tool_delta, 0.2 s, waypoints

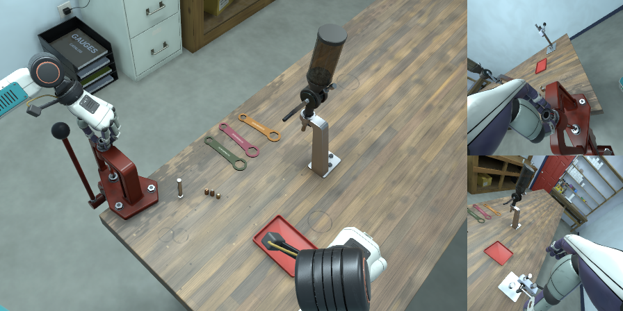R 196 648 247, 0 100 0, 68 0 73, 93, tips 15 -10 122, 21 103 119, 4 105 123, -13 105 119, -28 101 98. L -284 887 663, 0 100 0, -95 0 32, 22, tips 15 -29 122, 22 -66 123, 4 -66 123, -12 -63 120, -28 -65 108. Camera 1085, 5 81 58, 100 -6 0

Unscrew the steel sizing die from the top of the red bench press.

R500500501500500500500 L500500499500500448485t501493498i499507499m500502499r500503500l500504500
